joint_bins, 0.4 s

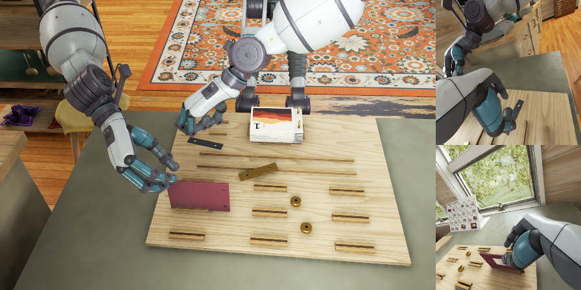R joints 115 57 -98 86 -57 23 -158, 882 -229 142, 1 77 -64, 100 -1 -1, 16, tips 22 40 153, 30 77 155, 5 76 154. L joints 138 14 -126 104 63 -21 61, 664 -196 65, -7 -11 -99, -59 81 -5, 13, tips 24 -35 133, 26 -81 135, 9 -54 92. Torso joints 369. Base. Camera 1431 -30 772, -71 -11 -70, -11 99 -5

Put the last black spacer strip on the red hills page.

128 128 128 128 128 128 128 35 128 128 128 128 128 128 128 128 128 112 128 153 140 89 53 201 28 128 128 128 128 128 128 128 128 128 128 128 128 128
